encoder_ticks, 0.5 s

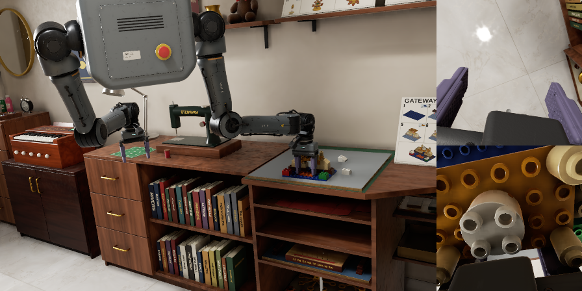R joints -1 1 84 85 -11 -86 -19, 90 -637 797, 0 1 -100, -81 -59 0, 56. L joints 15 -10 -28 79 -10 -97 39, 463 -12 888, 0 0 -100, 0 -100 0, 94. Torso joints 556. Base. Camera -1371 257 1367, 91 -33 -25, -36 -93 -9
2040,2061,3006,3015,1918,1065,1834,56,2221,1939,1734,2944,1935,948,2491,94,556,0,0,2048

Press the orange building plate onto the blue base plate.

2041,2059,3011,3022,1917,1062,1833,71,2221,1939,1734,2945,1935,946,2491,94,556,0,0,2048
